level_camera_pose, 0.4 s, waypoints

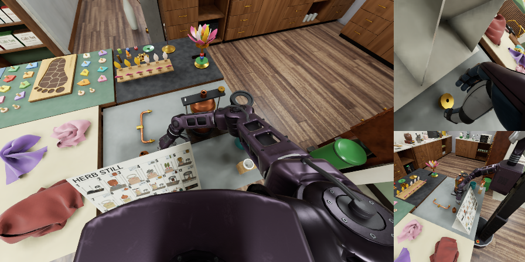R -147 664 246, 0 100 0, -83 0 -55, 44, tips 13 11 104, 18 67 105, 3 68 105, -11 68 102, -23 69 92. Base. Camera 713, 0 88 47, 100 0 0
R463666312500600500417500445044t500500500i500500500m500500500r500500500l500500500 B500500500

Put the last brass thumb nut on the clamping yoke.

R463675311500600500417500444044
